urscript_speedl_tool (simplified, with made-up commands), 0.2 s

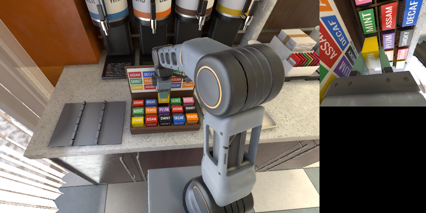R 15 508 462, 0 100 1, 7 1 -100, 32. Base. Head -4 53. Camera 646, 0 80 60, 100 0 0

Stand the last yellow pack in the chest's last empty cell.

speedl(in_tool([0.000, 0.005, 0.101, 0.01, -0.04, 0.04]), a=5)
rq_move(173)
set_base([0.000, 0.000, 0.00])
set_head([0.00, 0.00])
